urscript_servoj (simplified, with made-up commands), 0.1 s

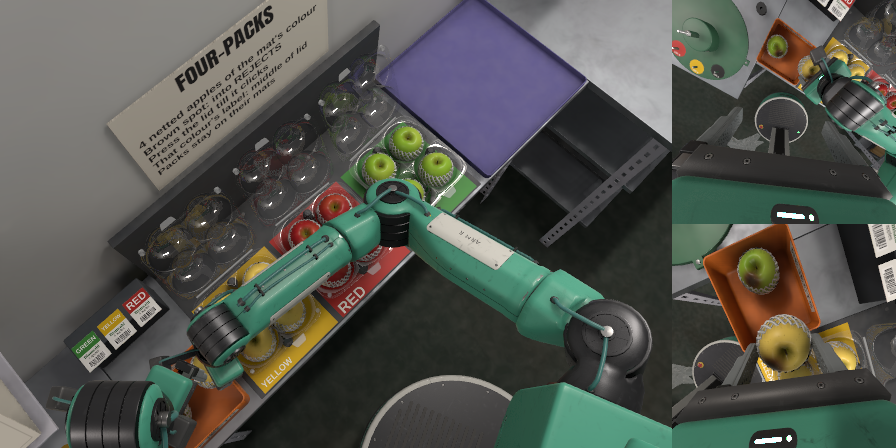R joints 67 20 -66 93 65 -91 9, 628 -5 132, 16 21 -96, 83 -55 2, 73. L joints 113 24 -87 89 -69 103 -113, 576 74 406, 0 0 -100, 0 -100 0, 110. Torso joints 677. Base. Camera 380 -12 1193, 13 -29 -95, -92 -40 0
right: servoj([1.1751, 0.3454, -1.1559, 1.6273, 1.1329, -1.5810, 0.1527])
right: rq_move(86)
left: servoj([1.9734, 0.4274, -1.5167, 1.5465, -1.2055, 1.7934, -1.9712])
left: rq_move(0)
set_torso([0.677])
set_base([0.000, 0.000, 0.0000])

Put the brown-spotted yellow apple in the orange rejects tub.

right: servoj([1.1567, 0.2717, -1.1951, 1.5301, 1.0896, -1.5141, 0.1289])
right: rq_move(95)
set_base([0.000, 0.000, -0.0001])
